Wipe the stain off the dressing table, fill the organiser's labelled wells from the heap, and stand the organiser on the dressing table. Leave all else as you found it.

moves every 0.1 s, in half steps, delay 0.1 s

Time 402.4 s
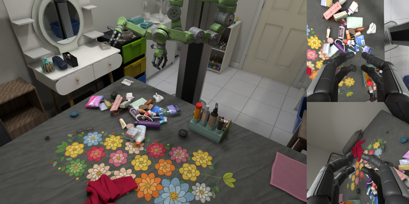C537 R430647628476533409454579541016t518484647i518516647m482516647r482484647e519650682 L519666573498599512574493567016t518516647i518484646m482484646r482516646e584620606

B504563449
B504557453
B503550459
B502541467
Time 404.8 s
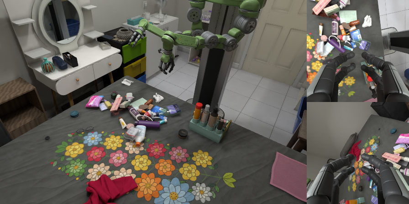C537 R464654638464535413464581547016t518484647i518516647m482516647r482484647e560652677 L531672565501599517576488564016t518516647i518484646m482484646r482516646e601620584

R562556429501480490500 L575534414505466497500e545526459
R563556430501480490500 L578530419505468497500e545526462
R562558432502478491500 L581530424507468495500e548522464
R564556433502478491500 L584530427507468495500e547520466
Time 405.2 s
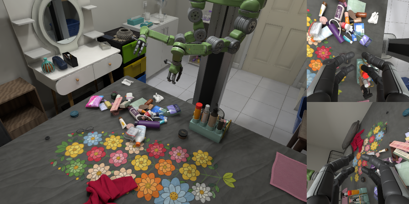C537 R477667622480537409464583542016t518484647i518516647m482516647r482484647e565656673 L545679546499598522557483580016t518516647i518484646m482484646r482516646e610625575

R568556434503480490500e509504492 L587530430507470495500e548530467
R571556437503480490500 L590530432505470497500e551534470
R572556438504480493500 L593530435505470497500e553526474
R574556439504480493500 L595530439507470498500e553520474
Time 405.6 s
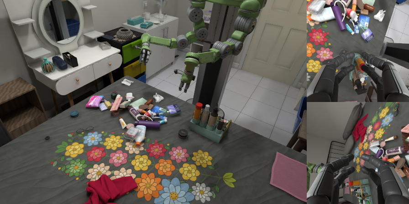C537 R490679608496540408464585539016t518484647i518516647m482516647r482484647e570658670 L562686531496597526537477590016t518516647i518484646m482484646r482516646e621631568

R574554442505480491500 L597530443507470498500e550518474
R576554446505480491500 L597530446507470498500e550518477
R578554448506480492500 L599530450508470496500e550516477
R579556449506480492500 L601530454507470495500e551516480
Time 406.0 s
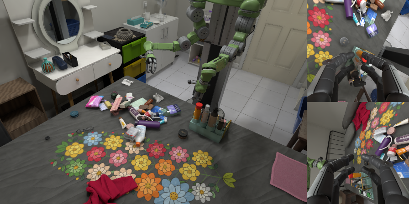C537 R508692594514543411463586536016t518484647i518516647m482516647r482484647e575661668 L584693517490595530514471595016t518516647i518484646m482484646r482516646e635636562

R581554450506480492500 L606532458505468497500e552516484
R582554454506480492500e504504495 L606534461507468498500e552518484
R584554458505480494500e508506494 L606534466507468498500e552516484
R584554458505480494500e505504497 L605534471507468498500e551516485
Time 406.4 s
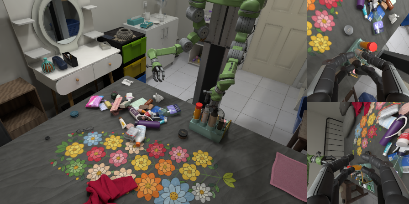C537 R525704584529546416463586535016t518484647i518516647m482516647r482484647e577663667 L605700508485593533491466594016t518516647i518484646m482484646r482516646e646639559

R586556460508480494500e502500494 L606536476507468498500e551518488
R588554464508480494500e499496492 L603536479508468499500e551518488
R587554468508480494500 L602540486510466498500
R587554471508478494500 L601540491510466498500
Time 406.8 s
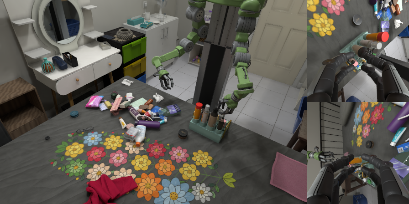C537 R541715576541548423462586534016t518484647i518516647m482516647r482484647e578663665 L624707503479592534472461588016t518516647i518484646m482484646r482516646e654642557

R590556473509478495500 L601546501508464499500
R590556476508478496500 L600552508508462499500
R590556479508480496500e501524483 L594562521508460499500e529514506
R591554482510478498500 L581568534510460501500
